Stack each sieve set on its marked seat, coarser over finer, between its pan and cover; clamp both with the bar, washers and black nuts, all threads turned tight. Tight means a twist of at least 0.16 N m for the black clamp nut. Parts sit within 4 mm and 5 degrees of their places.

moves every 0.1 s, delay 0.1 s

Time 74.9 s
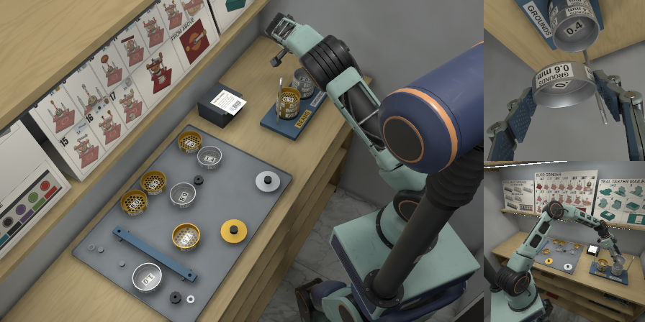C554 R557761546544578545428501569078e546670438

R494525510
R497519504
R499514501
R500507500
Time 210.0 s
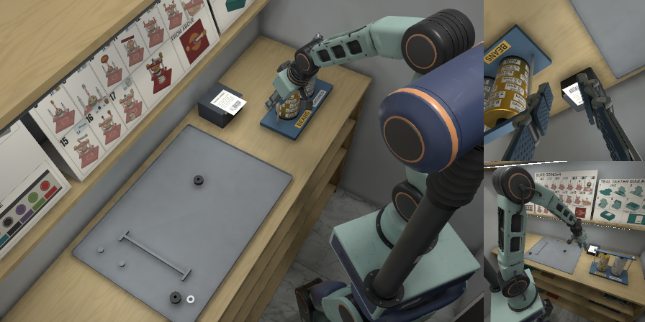C554 R524751485474591532422500437036e586632410

R478517454496486496500
R478517453496486496500
R477517454496486496500
R477517454496486496500
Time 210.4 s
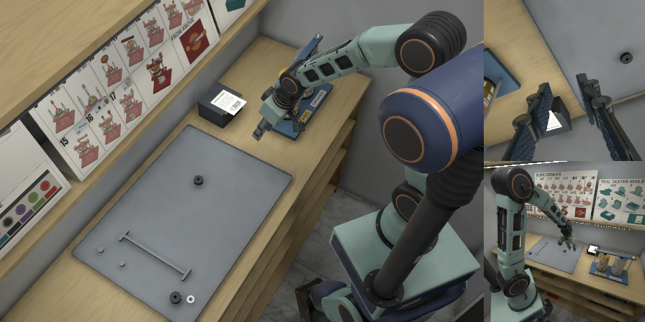C554 R515758464474594521436500423036e582632409

R478517454496486496500
R478517454497487496500
R478517454497487496500
R477517454497486496500
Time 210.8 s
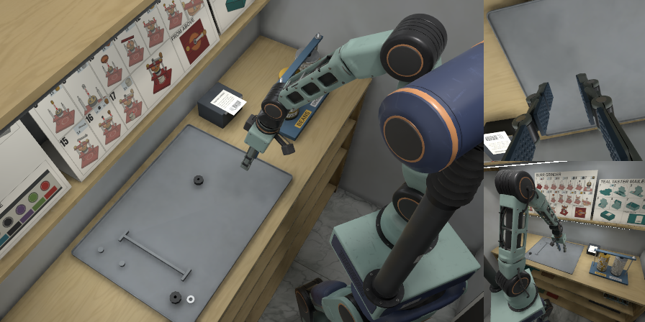C554 R505766444477597512454500411036e576634409

R478517455498487496500
R478517454498487495500
R478517454498488495500
R478517455498488496500
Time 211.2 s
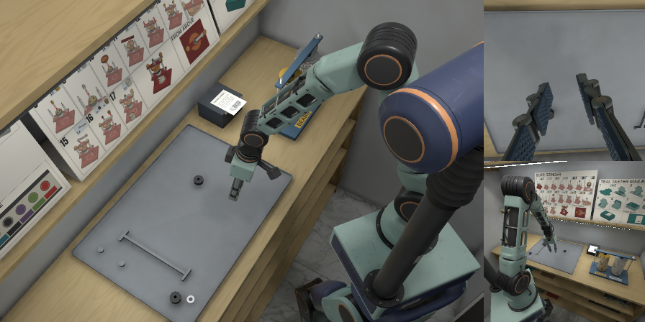C554 R496773424483598505472500404036e565638408

R478517455499488496500
R478517454499488496500
R478517454499488496500
R478518455499489496500
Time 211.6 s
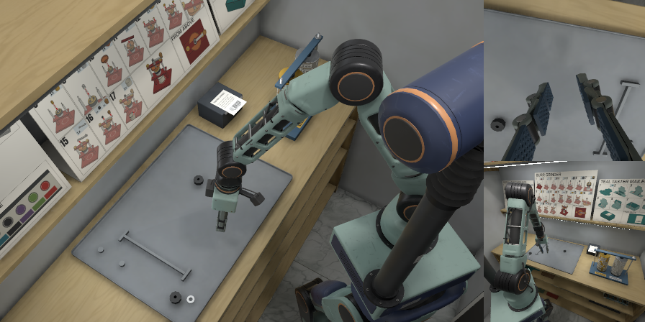C554 R486781404489599501490500400036e552644405

R478518455500490497500
R478518454500490497500
R479517456500491497500
R479518458499492497500
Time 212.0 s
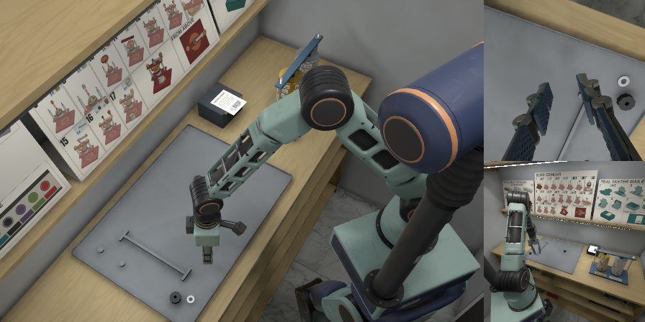C554 R477789383495600500506500400036e539653398

R481517461500493498500
R483515465500494499500
R487513471500495499500
R489512477
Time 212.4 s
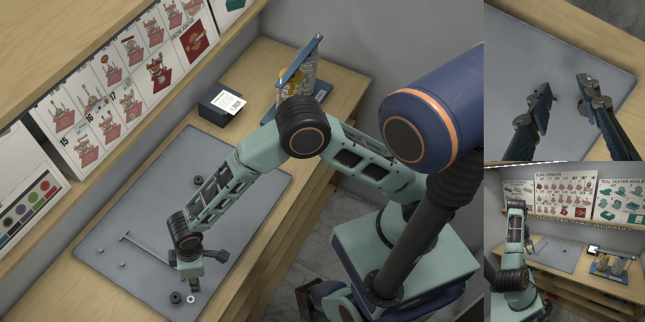C554 R469796367499600500516500401036e529664390

R492510484
R495508489
R497505495
hold
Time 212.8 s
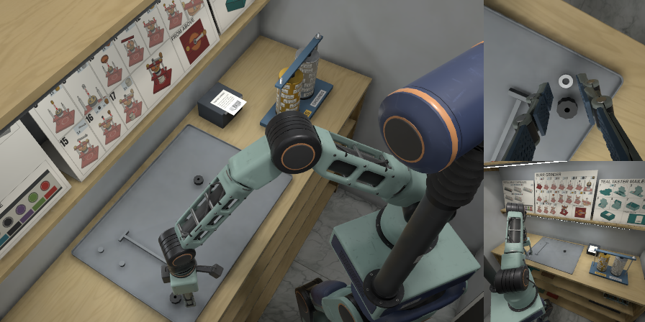C554 R466800360499600500517500401036e525669385

R500500500500499500500
hold
hold
R500506500
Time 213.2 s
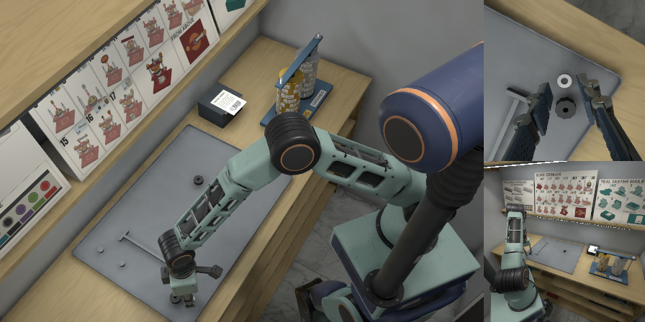C554 R466800360499600500518500402036e525670385

R501511500
R501513500
R500509500
R500506500
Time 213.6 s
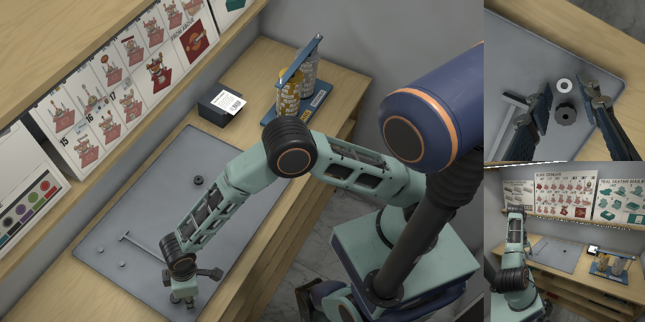C554 R466804360499600500518500402036e524672384

hold
hold
R500501501500500500478
hold
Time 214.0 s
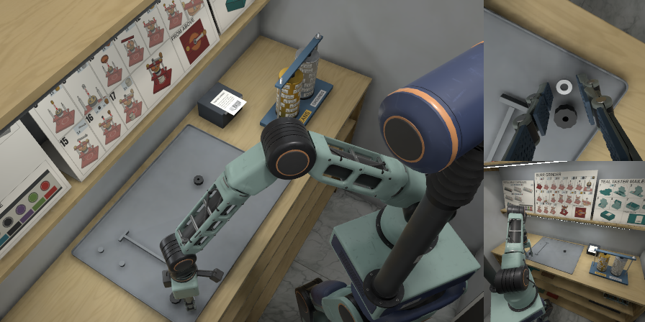C554 R466805360499600500518500402036e523673384

hold
hold
hold
hold
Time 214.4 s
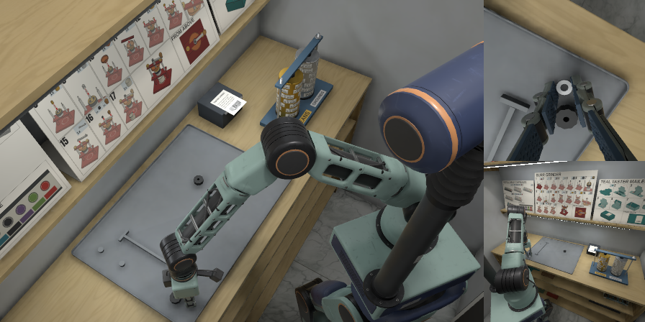C554 R466805360499600500518500402021e523673385

R500500500500500500492
hold
hold
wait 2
R500494501
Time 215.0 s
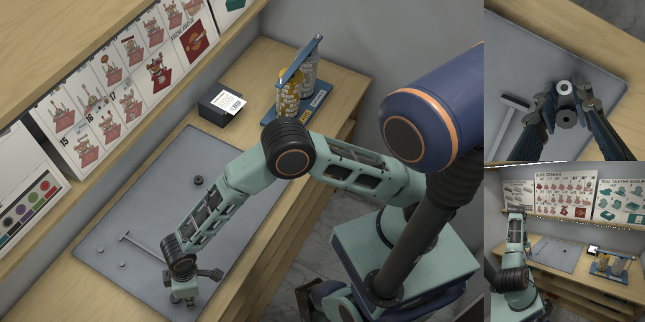C554 R466805360499600500518500402021e523673385

R502487504e506491508
R506483513500501500500
R510483524500502500500
R514482534499504500500
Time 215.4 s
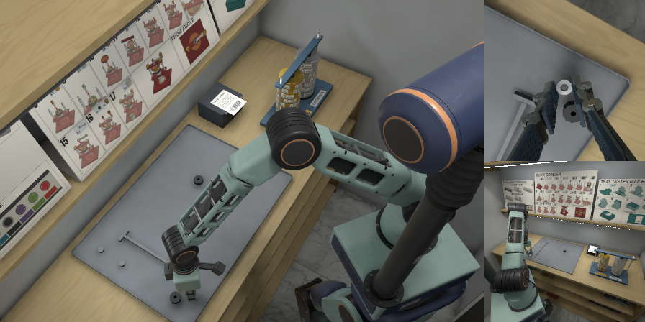C554 R468800365499600500517500401021e525669387

R517480540500506500500
R518479544500508499500
R520480545500510499500
R520481546500511499500
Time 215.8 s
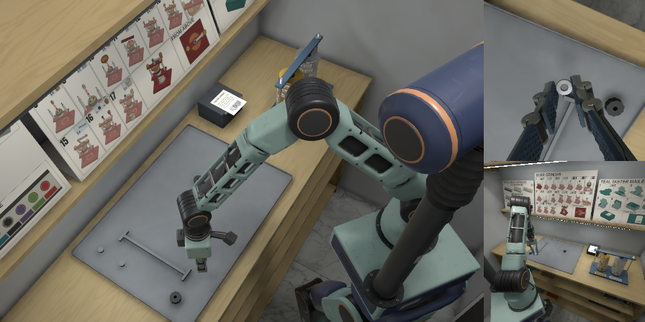C554 R475791382499600499507499400021e534659397

R520480547501511499500
R519480547501511499500
R519481547500512499500
R520481547500513500500
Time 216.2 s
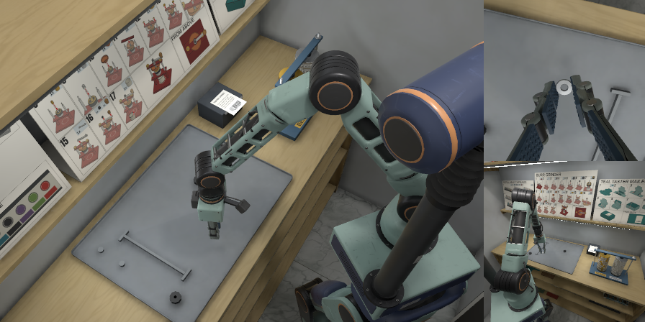C554 R483783403499600500490500401021e544651405

R520480547500513500500
R520481546500513499500
R519482546500513499500
R519482547500514500500
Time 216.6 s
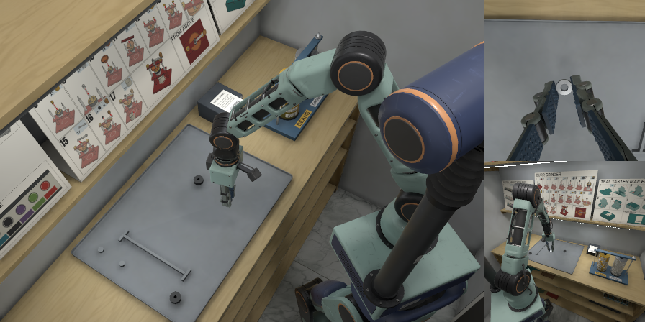C554 R492774424499600499470499405021e555645412

R520481547501514500500
R519481546501514499500
R519481547500514499500
R520482548500514500500
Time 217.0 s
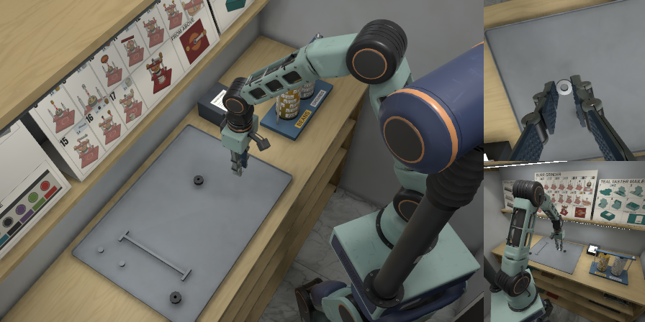C554 R500766444499600500451500413021e563642416

R520482548500513500500
R520482546501513500500
R520482547501513500500
R520482547500513500500
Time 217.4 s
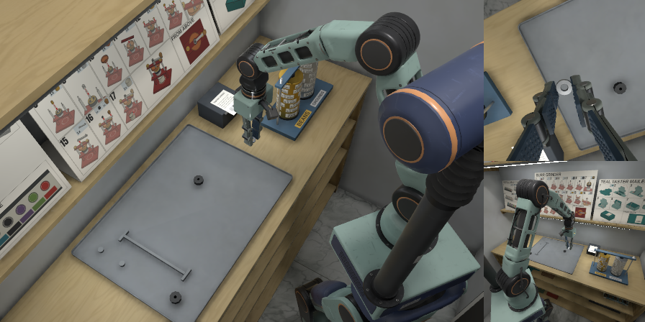C554 R509758465499600500434499425021e568641420

R519482547500512499500
R519483547500511499500
R520483547501511500500
R520483547501510500500
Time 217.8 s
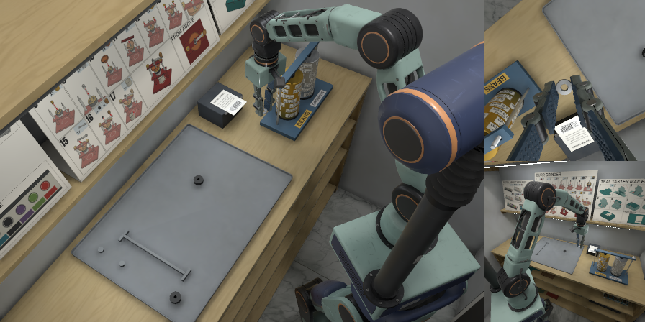C554 R517750486499600500422499438021e571643426

R519484545500509500500
R517487542500508500500
R515489537501507500500
R513491530501505500500
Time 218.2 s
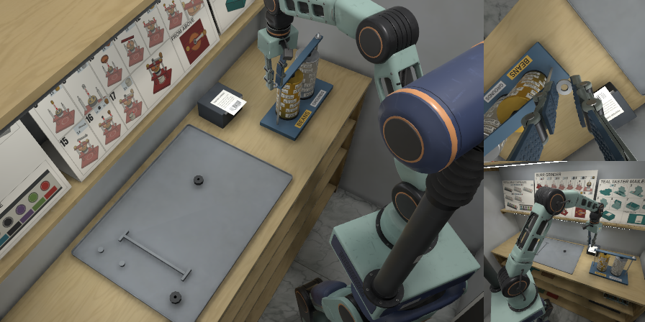C554 R525743505499600499414499449021e572648435

R511493525
R507497518
R505500512
R503501506
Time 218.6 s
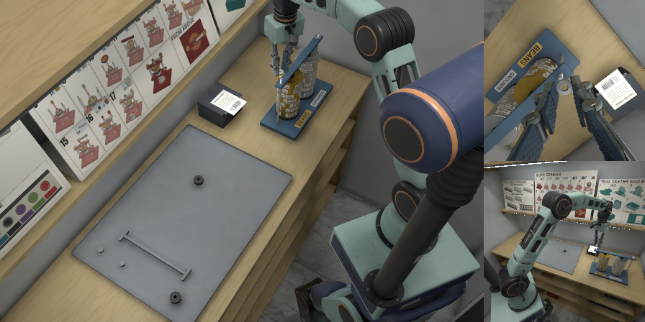C554 R529741515499600500413499452021e573652440

hold
hold
hold
R500503498500501500500
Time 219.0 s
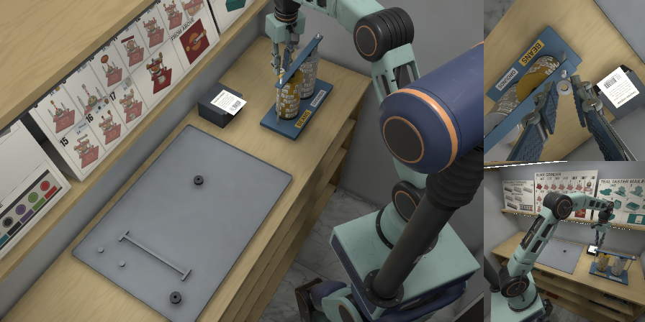C554 R530741516499600500413499451021e573653441

R501506496
R501508496
R501508496
R501507498
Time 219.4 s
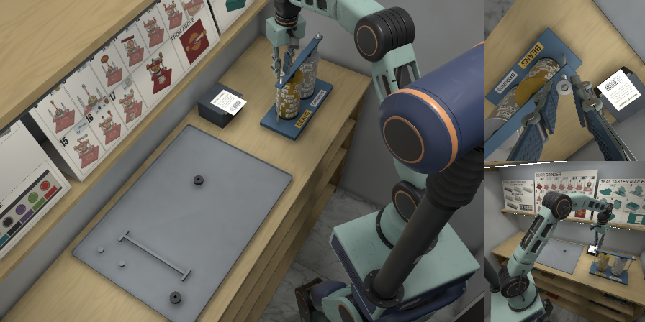C554 R530744515499600500412499452021e573652441

R500506499
R500506500
R500505500
R500505500
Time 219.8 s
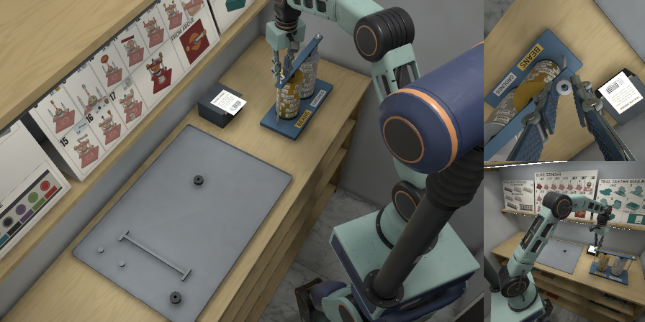C554 R530746514499600500412499452021e573652441

R500506500
R500508500
R500508500
R500507500
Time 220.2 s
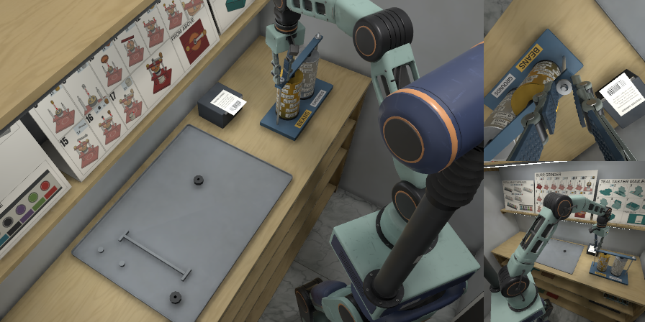C554 R530749514499600500412499452021e573653442

R500504500500500500513
R500502500
hold
hold
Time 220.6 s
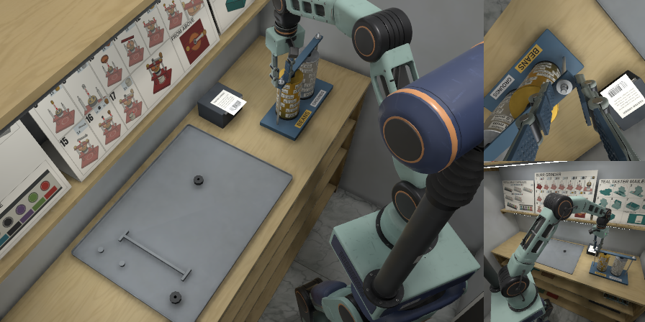C554 R530751514499600500412499452034e572654442

hold
hold
R500492500
R499485499
R495483490
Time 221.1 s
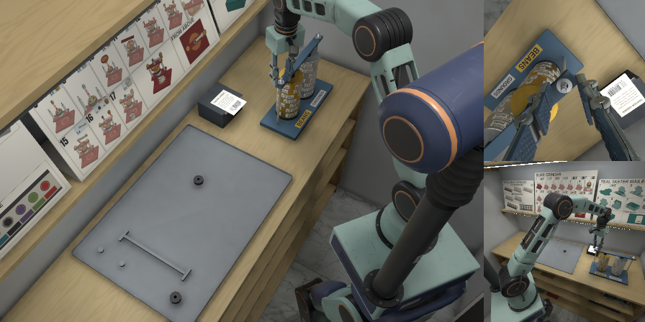C554 R530749514499600500412499452034e572653442

R490487479500499500500
R483495467500496500500
R479504458500493499500
R477510454500490499500
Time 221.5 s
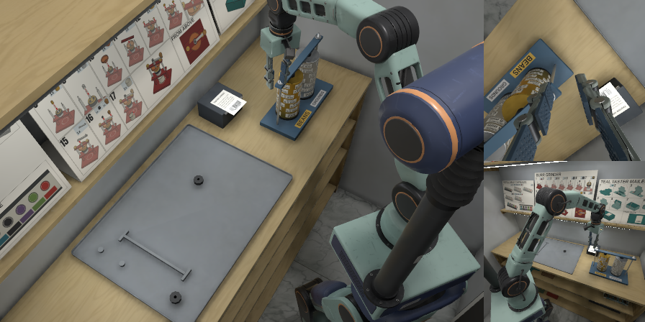C554 R525745503499600501414499449034e573648436

R476513453500489500510
R477514453499488500500
R477514452499487500500
R476515452499487500500
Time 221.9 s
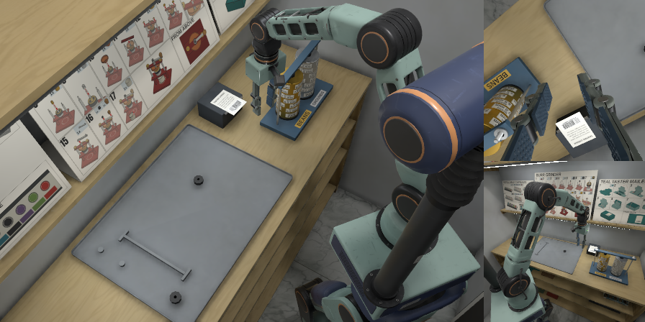C554 R515751483499600501424500435044e571643427

R476515453500486500500
R476516453500485500500
R477516453499485500500
R477516453499484500500
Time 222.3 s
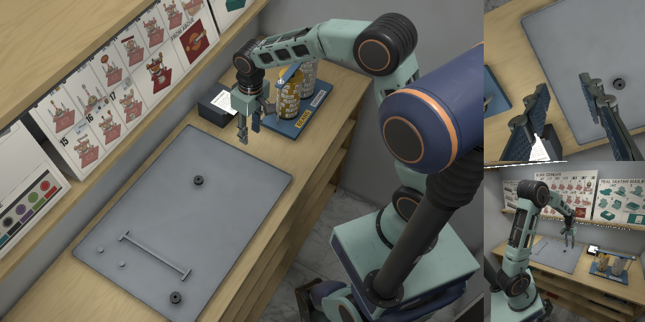C554 R505758462500600501440500420044e567642420

R477516454500484500500
R476516453500484501500
R477517453499484501500
R477517454499484500500
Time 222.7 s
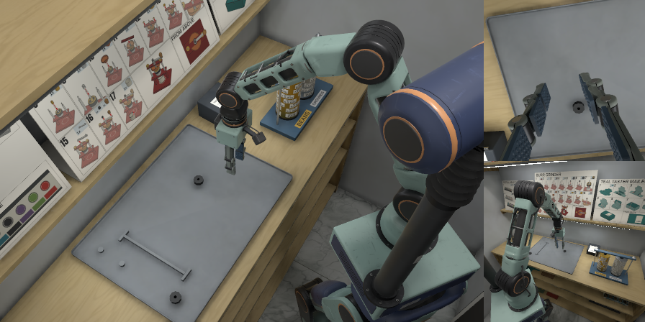C554 R495765441499600501461500408044e562643416

R477517454500484500500
R476517453500484500500
R477517454500484501500
R477517454499484501500
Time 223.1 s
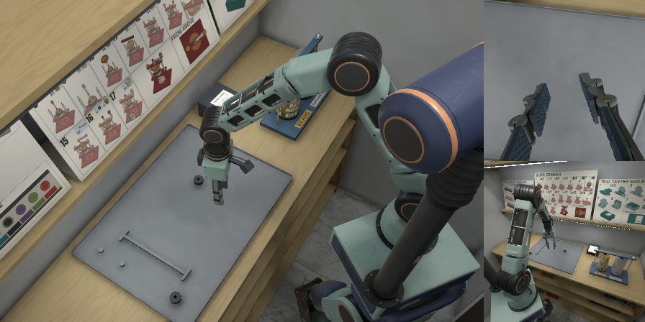C554 R485772420500600500485500401044e553646412

R477517454499485500500
R476517454500486500500
R476518453500486501500
R477518454500486501500
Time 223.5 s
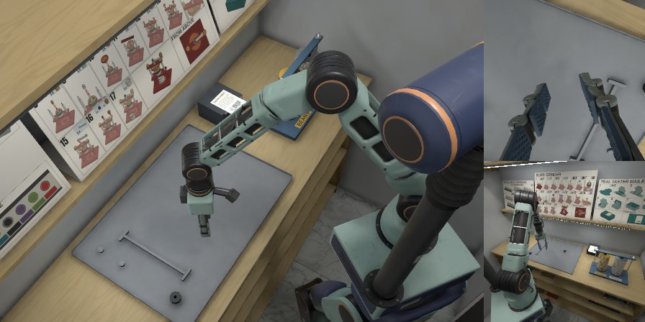C554 R475780400500600500507500400044e543653407

R477518454500487500500
R477518454500488500500
R478518456499489501500
R480517460499490501500
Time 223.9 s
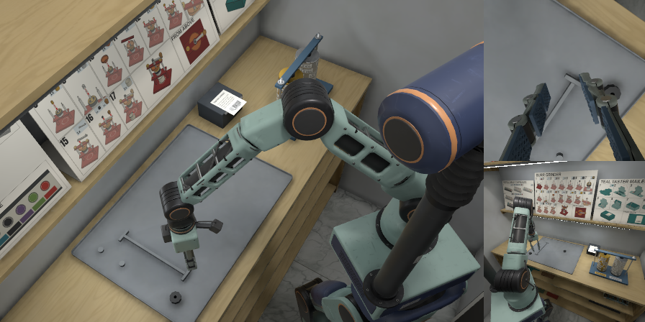C554 R465788380500600500527500404044e532662399

R482516464500492501500
R485514470500494501500
R488512476
R492510484
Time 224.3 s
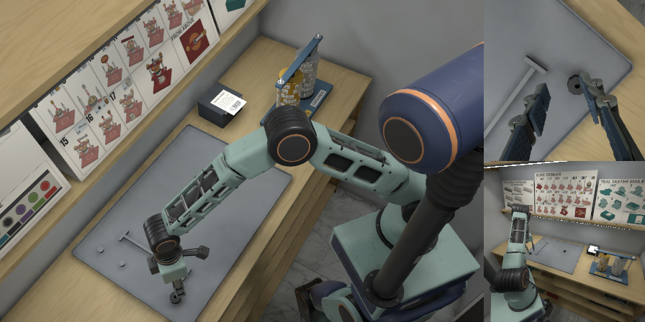C554 R458794365500600500537500407044e524672391

R495509490500499500500
R497505495
hold
hold
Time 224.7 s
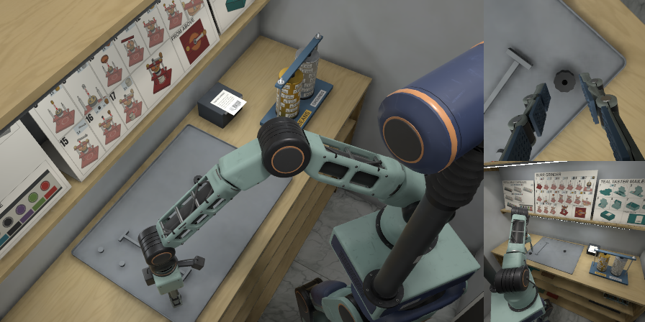C554 R456798361500600500538500407044e521676388

hold
R500504500
R501508500
R501511500
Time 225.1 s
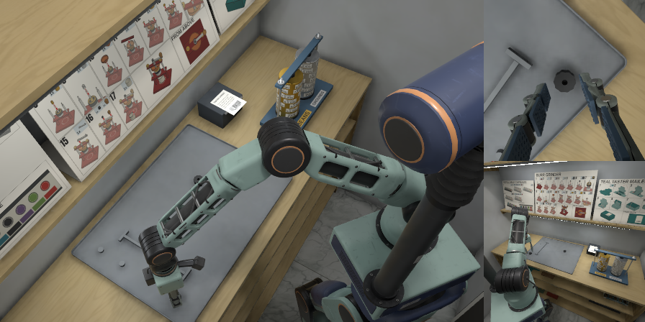C554 R456799361500600500538500407044e521676388

R500512500
R500510499
R500507499
R500503500
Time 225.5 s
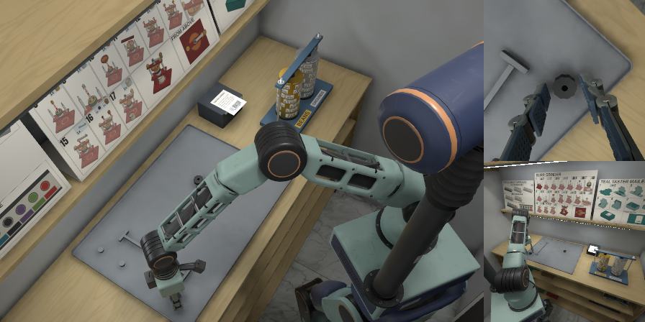C554 R456803361500600500538500407044e520679387

R500502500
R500501500500500500482
hold
hold
